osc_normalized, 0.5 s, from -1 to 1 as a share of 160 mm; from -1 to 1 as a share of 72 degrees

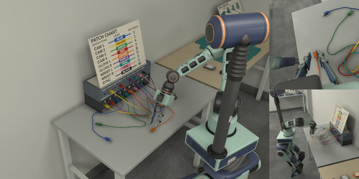R 345 177 62, -13 48 -87, 97 25 -1, 28. Base. Camera -663 936 1149, 70 -44 -57, -53 -85 0

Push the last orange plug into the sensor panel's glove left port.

[0.004, -0.016, -0.075, 0.003, -0.010, -0.005, 0.59, 0.000, 0.000, 0.000]
